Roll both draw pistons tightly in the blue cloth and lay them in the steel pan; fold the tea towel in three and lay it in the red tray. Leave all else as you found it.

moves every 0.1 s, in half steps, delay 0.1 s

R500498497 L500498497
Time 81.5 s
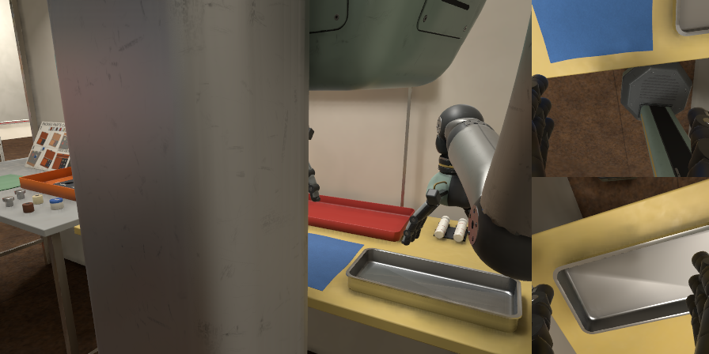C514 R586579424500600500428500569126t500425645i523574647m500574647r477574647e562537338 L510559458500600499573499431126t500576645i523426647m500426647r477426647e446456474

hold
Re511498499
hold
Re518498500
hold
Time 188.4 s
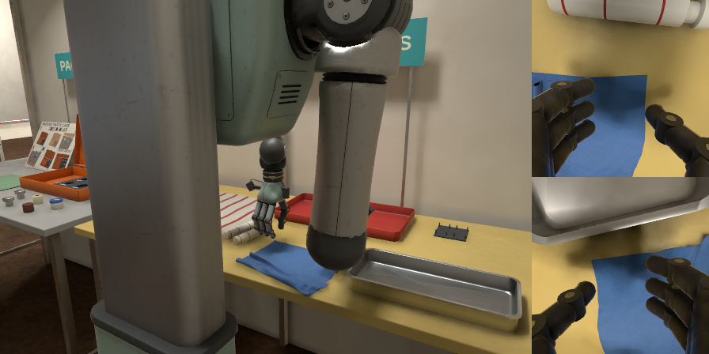C514 R543605480500600500435500424048t500467645i523532646m500532646r477532647e526562393 L502605514500600500565500576048t500533645i523468646m500468646r477468646e440501533

hold
hold
R500512506 L506512500
R500526513 L510528501
R501534511 L507534501e518512494
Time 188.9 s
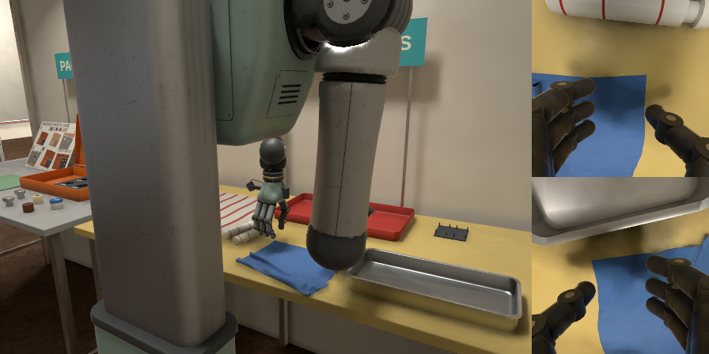C514 R543606480500600500435500424048t500467645i523532646m500532646r477532647e526562393 L503606515500600500565500576048t500533645i523468646m500468646r477468646e440501533

R502534504 L503532500
R501530498 L500530497
R500524494 L498526496
R498514496 L498514499
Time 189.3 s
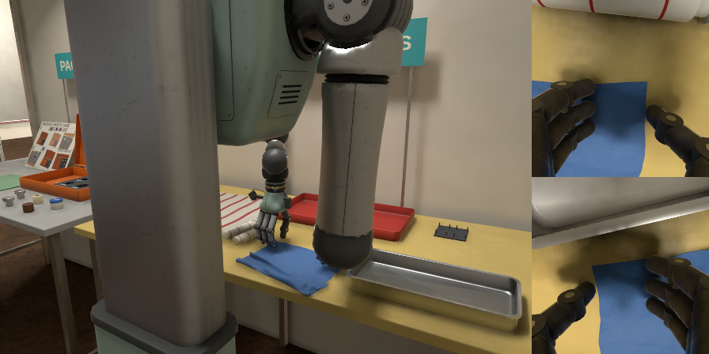C514 R543613482500600500435500424048t500467645i523532646m500532646r477532647e528562393 L504613515500600499565501576048t500533645i523468646m500468646r477468646e442504532

L498504499
hold
R501502498500502500500
Rt500502500i500499500m500499500r500499500 Lt500499500i500501500m500501500r500501500
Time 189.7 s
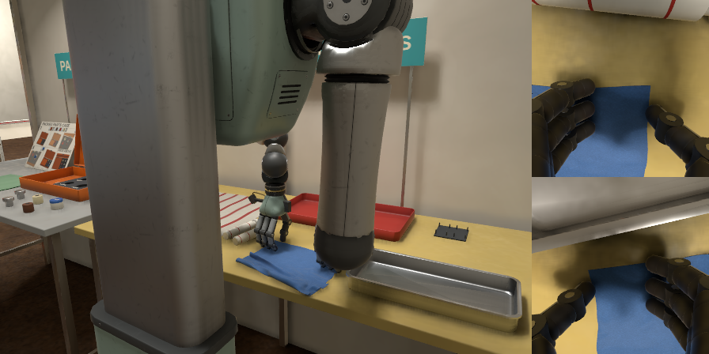C514 R543615482500600500435500424047t500467645i523532646m500532646r477532646e529562393 L504615515500600499565501576048t500533645i523468646m500468646r477468646e443505531

R500502500t500505500i500495500m500495500r500495500 L501500498t500495500i500505500m500504500r500504500
R502502501 L503500500
Rt500505500 Li500505500m500504500r500504500
R503502500t500505500i500496500m500496500r500496500 L502500501t500495500i500505500m500504500r500504500
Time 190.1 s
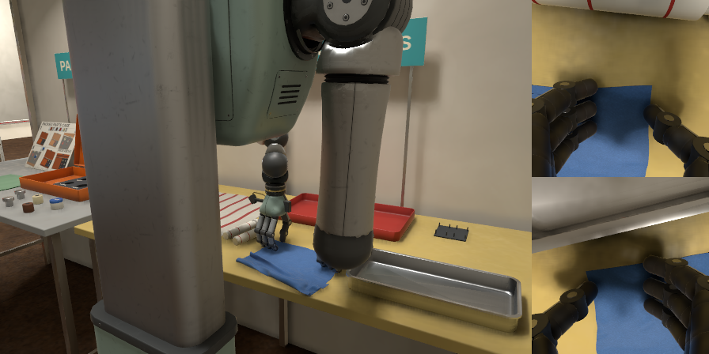C514 R543615482500600500435500424040t500470645i523529646m500528646r477529646e529562394 L504615515500600499565501576042t500530645i523472646m500471646r477471646e443505531

R503502500t500505500i500496500m500496500r500496500 L502500501i500505500m500504500r500504500
R503502500t500505500i500496500m500496500r500496500 L502500501t500495500i500505500m500504500r500504500
R502500501t500505500i500496500m500496500r500496500 L502500501t500495500i500505500m500504500r500504500
R503500500t500505500i500496500m500496500r500496500 L502500501i500504500m500504500r500504500
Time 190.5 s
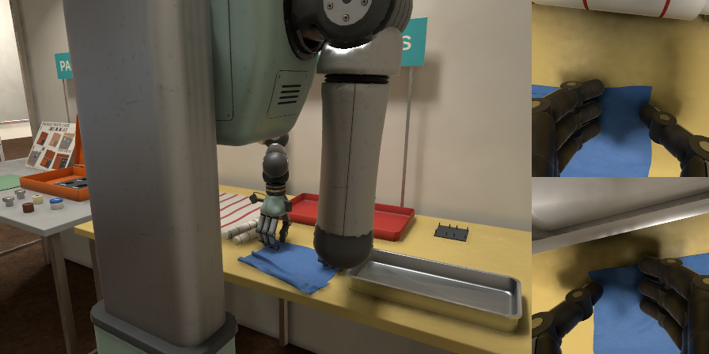C514 R543615483500600500435500424032t500475645i523525646m500524646r477525646e529562394 L504615516500600499565500576034t500526645i523477646m500475646r477475646e443505531

R503500500t500505500i500496500m500496500r500496500 Lt500496500i500504500m500504500r500504500
R503500500t500505500i500496500m500496500r500496500 L500500500t500496500i500504500m500504500r500504500
Rt500505500i500496500m500496500r500496500 L500500500t500496500i500504500r500504500
R501500498t500505500m500496500 L500500500t500496500i500504500m500504500
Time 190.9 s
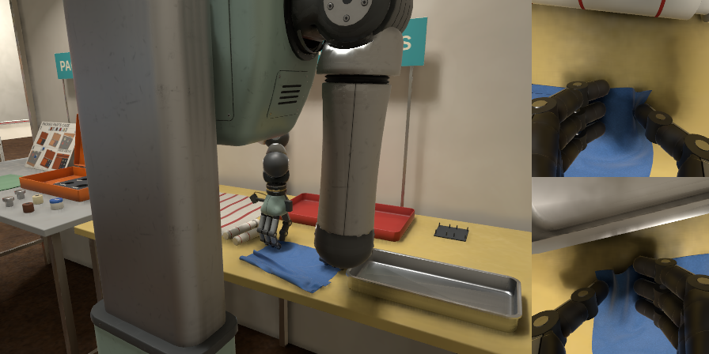C514 R544615483500600500435500424021t500481645i523520646m500519646r477520646e529562394 L505615516500600500565500576025t500522645i523482646m500480646r477480646e443505531

Rt500505500i500496501m500496501r500496501 Lt500496500i500504500r500504500
Rt500505500m500496501 Lt500496500i500504500m500504500
Rt500505500i500496500m500496500r500496500 Lt500496500i500504500r500504500
R500502500t500505500i500495500m500495500r500495500 Lt500496500i500505500m500504500r500504500
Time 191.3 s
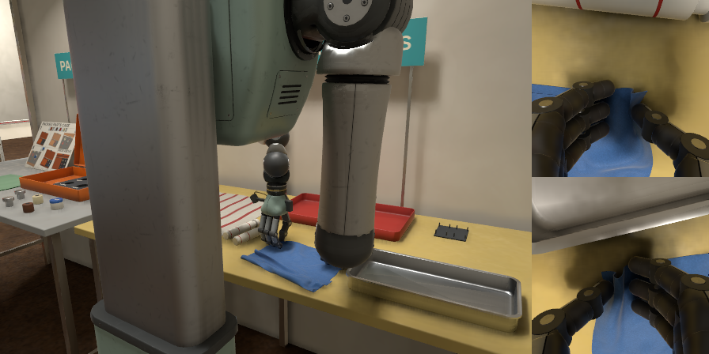C514 R544615483500600500435500424011t500486645i523516647m500515647r477516647e529562395 L505615516500600500565500576017t500518645i523487646m500484646r477484646e443505531

Rt500505500i500495500m500495500r500495500 L501500498t500496500i500505500
Rt500505500i500495500m500495500r500495500 Lt500496500i500505500m500504500r500504500
R501502498t500505500i500495500m500495500r500495500 Lt500496500i500505500r500504500
Rt500505500i500495500m500495500r500495500 Lt500496500i500505500m500504500
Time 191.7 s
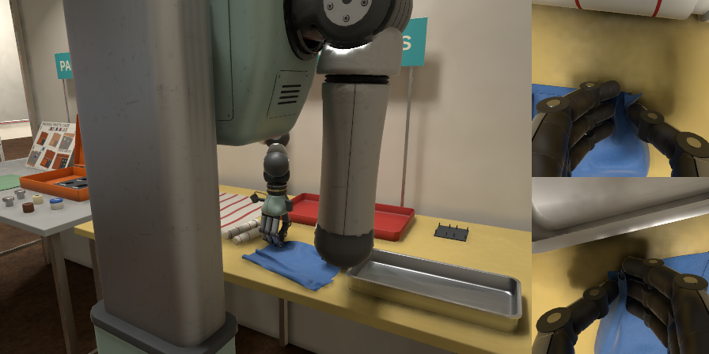C514 R544615483500600500435500424000t500491645i523510646m500509647r477510646e529562395 L505615516500600500565500576009t500514645i523492647m500488646r477488646e444505531

Rt500505500i500495500m500499500r500495500 L498500499t500496500i500505500r500504500
Rt500501499i500495500r500495500 Lt500496500i500505500m500504500r500504500
Ri500495500r500495500 Lt500496500i500504500m500504500r500504500
R500498497500498500500i500495500r500495500 L500496497t500496500r500504500
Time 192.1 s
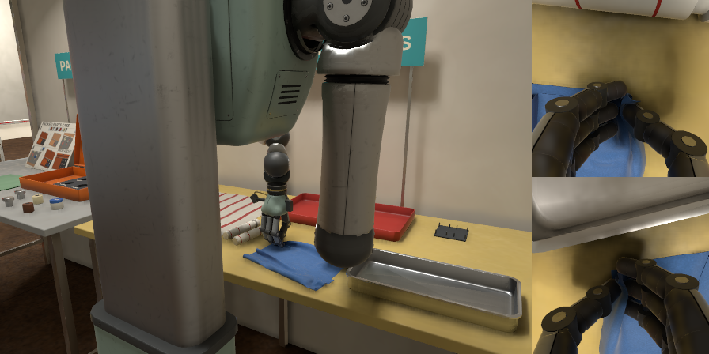C514 R544615484500600500435500424000t500492646i523505647m500510647r477505647e529562395 L505615516500600500565500576002t500511645i523497647m500491646r477492646e444505531

R500490497t500506498i500499499m500497499r500499499 L498488496t500496500m500504500r500504500
R498480499500498500500t500511496i500498498m500494498r500498498 L497478495502496501500t500495500m500505500r500504500
R496472499500496500500t500515493i500496497m500492497r500496497 L495472493t500494500m500506500r500504500
R497474497500496500500 L496474492500496500500t500497499m500504499r500504500
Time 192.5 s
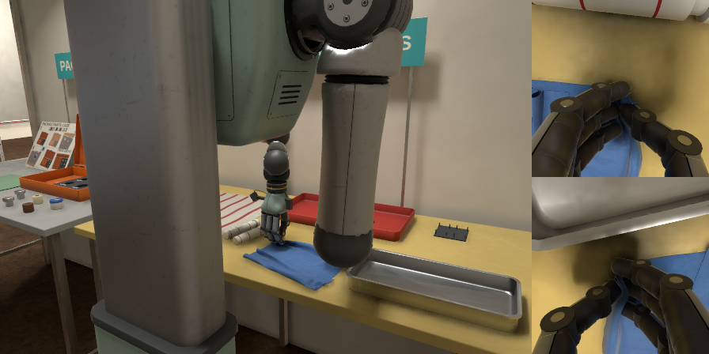C514 R544612484500600500436500423000t500494645i523501645m500511647r477501645e528562395 L504612516500600500564500577000t500509646i523499647m500492648r477497646e443503532

R498480499500496500500 L498478493t500493496i500503499m500506497r500502499
R498488499 L498488496t500487494i500505498m500509496r500504498
Rm500489496 Lt500483492i500507497m500511495r500505497
L500498497
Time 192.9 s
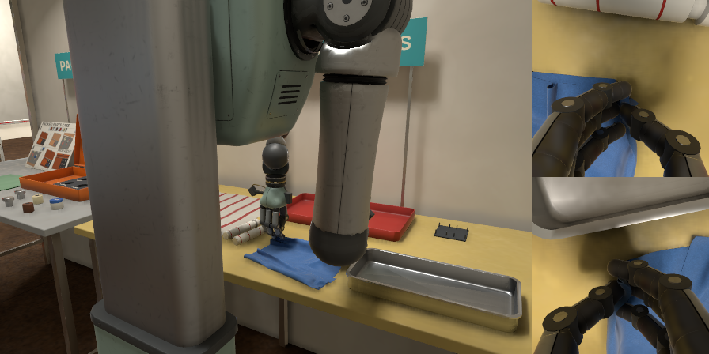C514 R544609483500600500438500422000t500495644i523498644m500512648r477498644e527562396 L504609515500600500563500578000t500508646i523503646m500491648r477501645e442502532

L500498497
Li500501499m500512496
hold
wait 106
R497484495505498497500 L494484492503498497500
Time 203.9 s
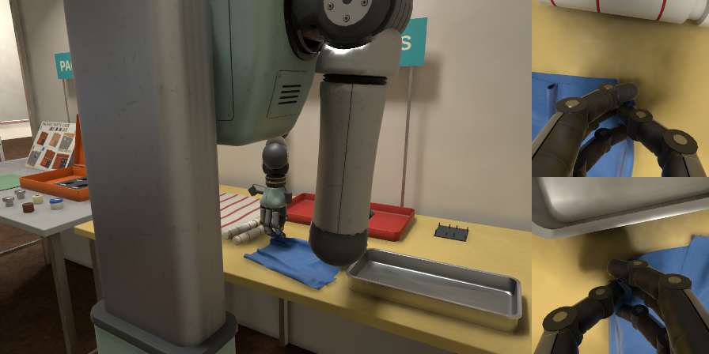C514 R544609483500600500438500422000t500495644i523498644m500512648r477498644e527562396 L504609515500600500563500578000t500506645i523506643m500489648r477504643e442502532

R492466491512496492500 L489468485507494495500
R486450486517494486500 L481448476511492493500
R484438481521492484500e537502450 L476436469513492490500
R484432479521492484500 L478430471515494489500e478462510
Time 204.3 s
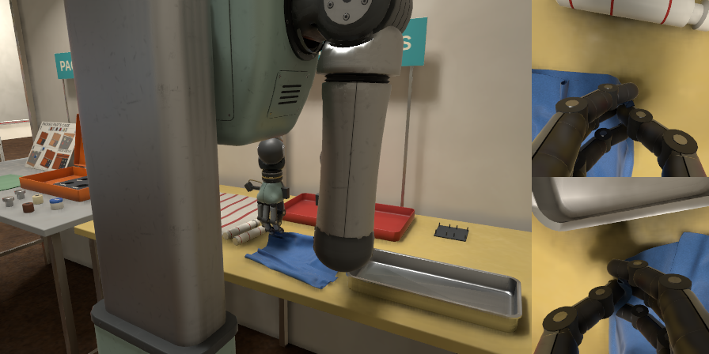C514 R542601482508599510441512420000t500495644i523498644m500512648r477498644e532562387 L501601512504600506559493580000t500506645i523506643m500489648r477504643e436499534

R482428477521494484500 L481428473513496490500e496440515
R481428476522498487500 L484428473512498492500e514424514
R482430475520500488500 L484428473512498492500e522418511
R485428474519500487500 L485426474512500492500e529412506
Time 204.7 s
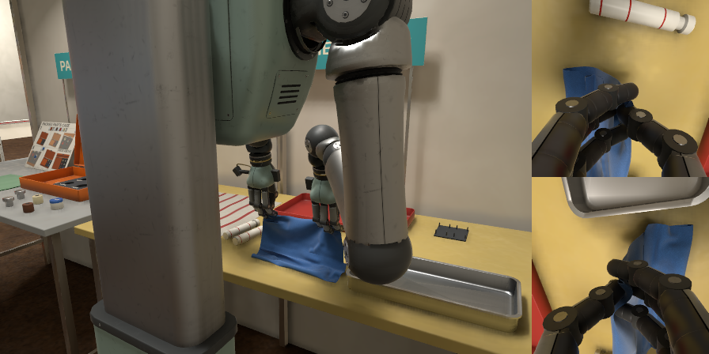C514 R538585477518595526446532422000t500496644i523498644m500513648r477498644e543561379 L497585506511598516556481581000t500506645i523506643m500489648r477504643e437484537

R484426476520498486500 L485426477512500492500e536410501
R486428480520500486500 L487426481511500493500e534416494
R490428484519500487500 L490426484511500493500e533412489
R492442488516500490500 L493442486510500495500e527440489
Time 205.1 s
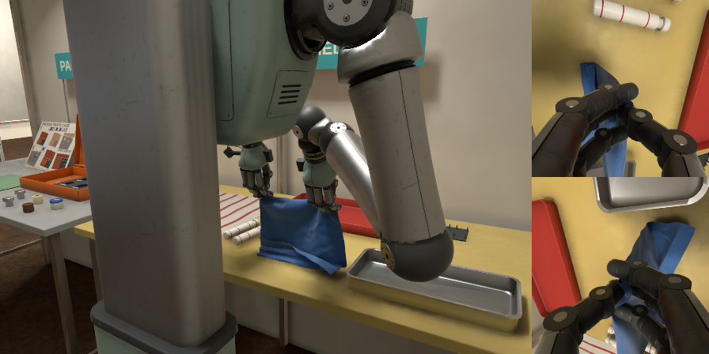C514 R535570473528587540450549428000t500496644i523498644m500513648r477498644e556558380 L494569502517595524554470578000t500506645i523506643m500489648r477504643e444464536

R492456491511500493500 L496462489507500498500e496526505
R497478495505500497500 L498482496e481568510
R497492500 Le488542505
Lt500487493
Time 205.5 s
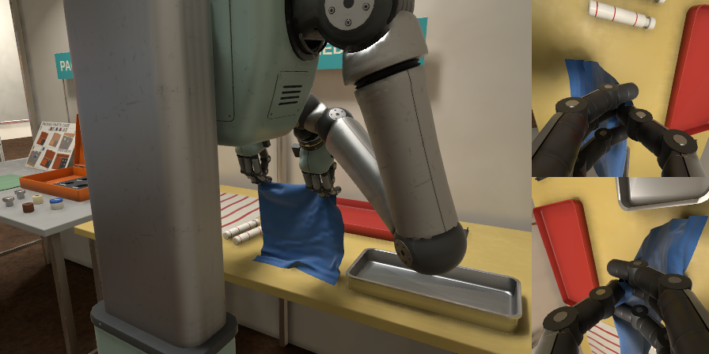C514 R535562472532583546453556432000t500496644i523498644m500513648r477498644e559557381 L493562501519594528554466577000t500506645i523506643m500489648r477504643e443470537

hold
hold
hold
hold
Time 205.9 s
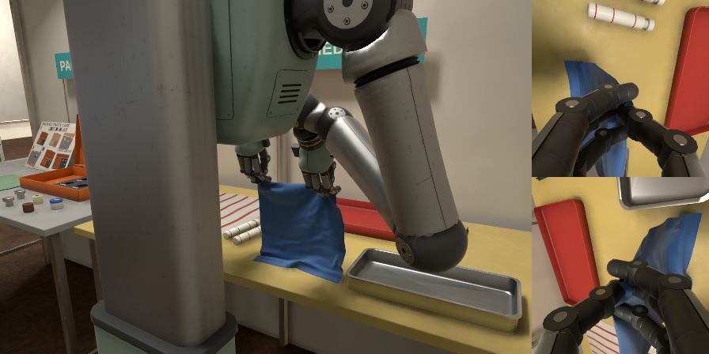C514 R535562472532583546453556432000t500496644i523498644m500513648r477498644e558558381 L493562501519594528554466577000t500506645i523506643m500489648r477504643e443470537

R498498499 L498498499
hold
hold
R500492497 L500492497
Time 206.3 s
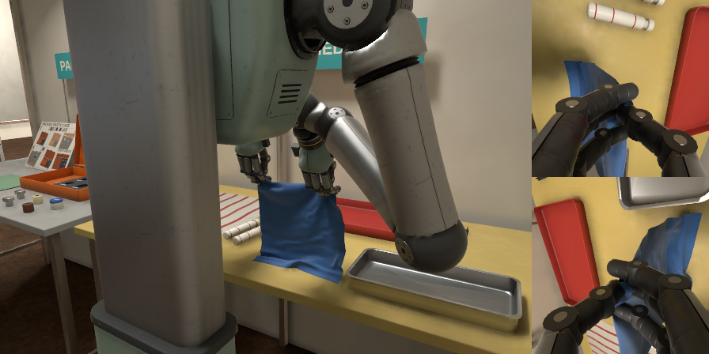C514 R535562472532583546453556432000t500496644i523498644m500513648r477498644e558558381 L493562501519594528554466577000t500506645i523506643m500489648r477504643e443470537

R500480497e496484502 L500478497e500480500
R498464499e496466502 L500462497e500464500
R498450499e496458505 L500450497e497454500
R500448497e493460505 L498448496e497452500
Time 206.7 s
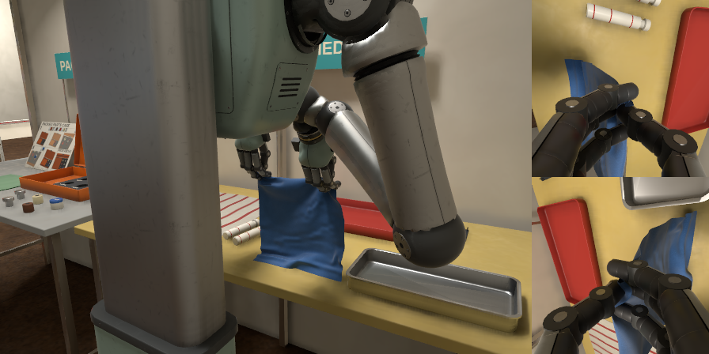C514 R535556472531583546453556432000t500496644i523498644m500513648r477498644e557552382 L494556501519594528554466577000t500506645i523506643m500489648r477504643e443463537

R500454497e497460503 L500454497e497456500
R498460499e500460503 L500460497e497462500
R498460499e502460501 L498462499e497464500
R500468497e505458497 L498468499e499470502
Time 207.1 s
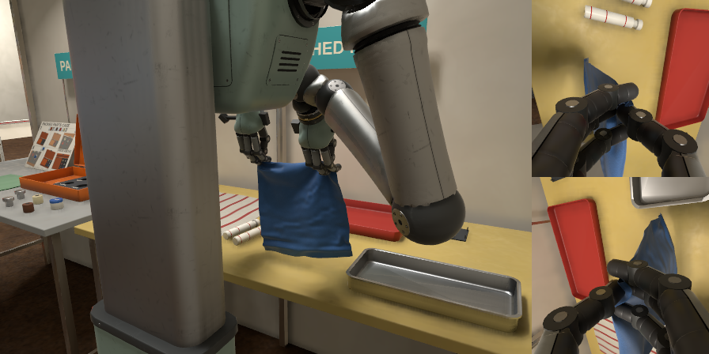C514 R535547472532583546453556432000t500496644i523498644m500513648r477498644e557546382 L493548501519594528554466577000t500506645i523506643m500489648r477504643e443456536

R500484497e507468495 Le500482500
hold
hold
hold
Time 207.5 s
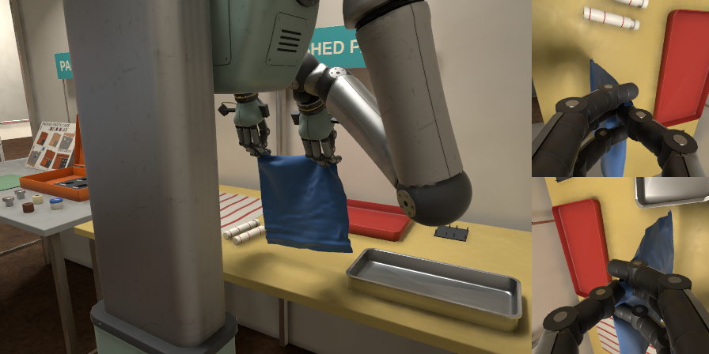C514 R535544472532583546453556432000t500496644i523498644m500513648r477498644e558539381 L493544501519594528554466577000t500506645i523506643m500489648r477504643e443452537

hold
hold
hold
hold
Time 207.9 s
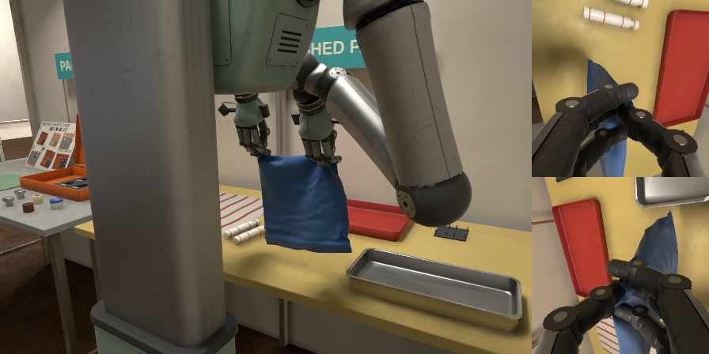C514 R535543472532583546453556432000t500496644i523498644m500513648r477498644e558540381 L493544501519594528554466577000t500506645i523506643m500489648r477504643e443452537

L500498497
hold
hold
hold
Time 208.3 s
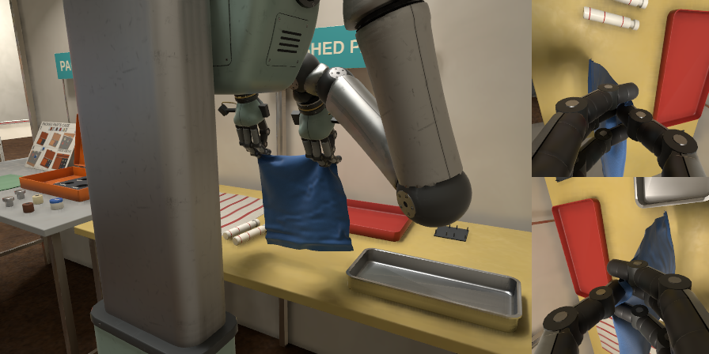C514 R535543472532583546453556432000t500496644i523498644m500513648r477498644e558540381 L493544501519594528554466577000t500506645i523506643m500489648r477504643e443452537

hold
hold
B494500499
B482500498
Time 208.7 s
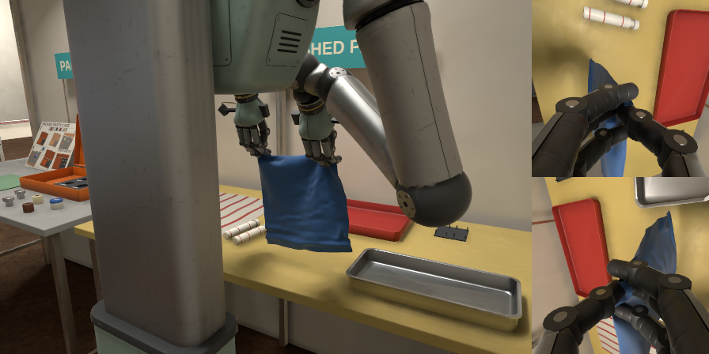C514 R535543472532583546453556432000t500496644i523498644m500513648r477498644e557539380 L493544501519594528554466577000t500506645i523506643m500489648r477504643e443452536

B466501496
R492494488501500498500 B453501494
B446501493
B445501493
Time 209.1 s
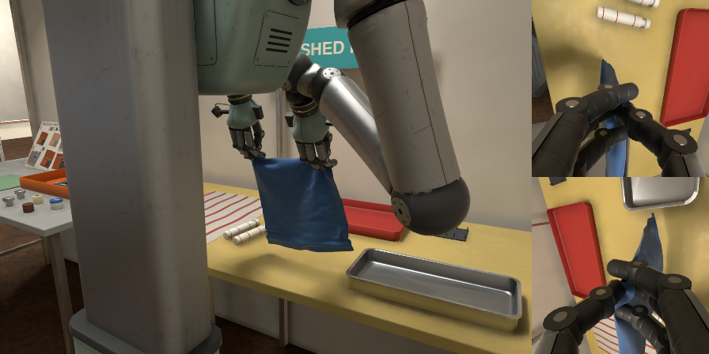C514 R527543458532583546452556432000t500496644i523498644m500513648r477498644e547539364 L486544488519594527555466576000t500506645i523506643m500489648r477504643e436451521

B451501494
B461501495
B477501497
hold
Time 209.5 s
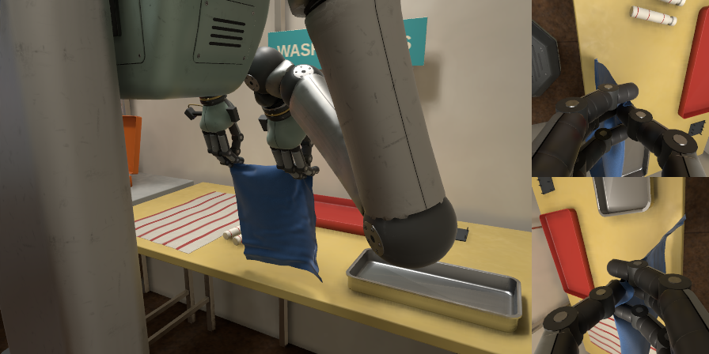C514 R517543441533582546451557434000t500496644i523498644m500513648r477498644e538540351 L476543471520594528556466575000t500506645i523506643m500489648r477504643e428452509

hold
hold
hold
hold
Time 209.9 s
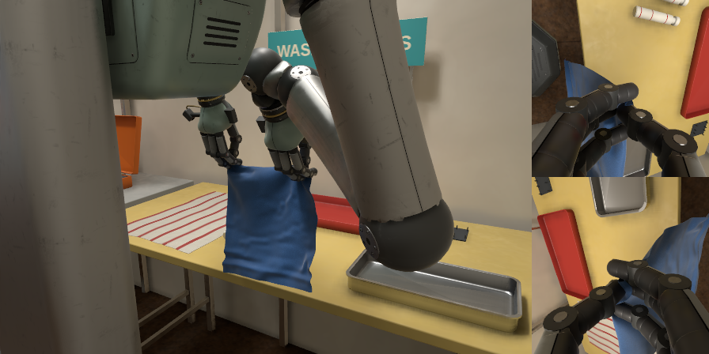C514 R517544442533583545451556433000t500496644i523498644m500513648r477498644e537540349 L477544472520594527556467576000t500506645i523506643m500489648r477504643e427452508

L493494489501500498500
hold
hold
hold
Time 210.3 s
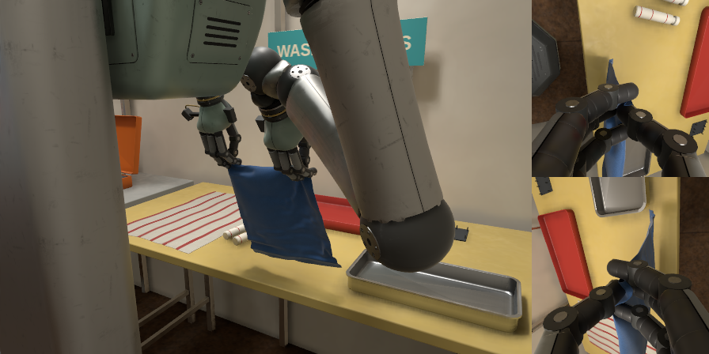C514 R516543440533583545451556433000t500496644i523498644m500513648r477498644e537540349 L476544471520594528556466575000t500506645i523506643m500489648r477504643e427452508

hold
hold
hold
hold
